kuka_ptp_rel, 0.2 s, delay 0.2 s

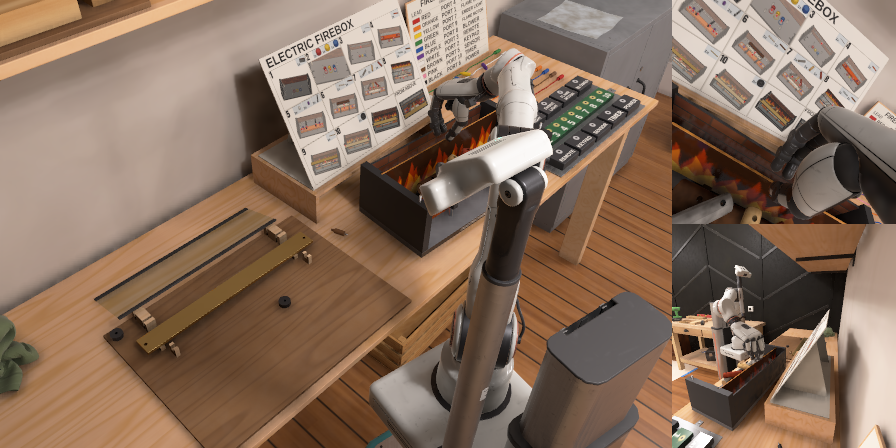R joints 45 21 82 23 64 -85, 618 -369 191, 9 2 -100, 99 9 9, 12, tips 21 50 176, 34 83 178, 9 83 178, -14 57 94, -30 55 85. Torso joints 411. Base. Camera -438 666 1199, 61 -40 -68, -54 -84 0

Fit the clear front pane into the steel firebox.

PTP_REL {A1 -0.46, A2 -1.18, A3 -1.41, A4 -1.93, A5 2.07, A6 1.75}
GRIP(20.4)
SET_thumb({thumb_x 0.4, thumb_y -5.9, thumb_z 0.1})
SET_index({index_x 0.0, index_y 6.6, index_z 0.0})
SET_middle({middle_x 0.0, middle_y 6.4, middle_z 0.0})
